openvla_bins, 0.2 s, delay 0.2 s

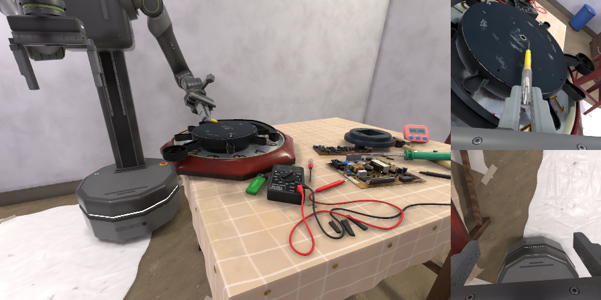R -346 -147 442, 3 93 37, -95 14 -28, 110. L -68 -113 712, 30 72 -62, -76 -21 -61, 11. Camera 795, -3 -93 -36

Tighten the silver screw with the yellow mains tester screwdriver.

128 128 128 128 128 128 255 133 112 110 138 103 160 19
